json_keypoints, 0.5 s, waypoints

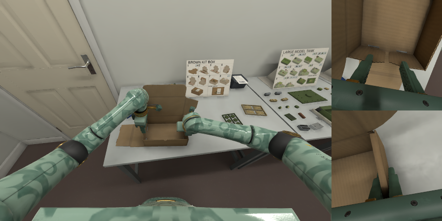R 486 -110 836, 44 1 -90, 1 -100 -1, 9. L 470 118 887, 1 1 -100, -100 2 -1, 55. Base. Head 0 49. Camera 134 0 1400, 66 0 -75, 0 -100 0
{"right": {"points": [433.5, -111.5, 943.9, 486.2, -95.9, 836.3, 486.5, -124.7, 836.1]}, "left": {"points": [468.7, 116.0, 1007.0, 432.4, 118.2, 886.7, 507.1, 116.9, 887.3]}, "base": [0.0, 0.0, 0.000], "head": [0.002, 0.849]}

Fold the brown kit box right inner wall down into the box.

{"right": {"points": [434.9, -110.0, 926.2, 487.0, -95.5, 818.2, 487.0, -122.4, 817.9]}, "left": {"points": [469.3, 116.1, 1006.2, 432.8, 118.1, 886.0, 507.3, 116.9, 886.4]}}
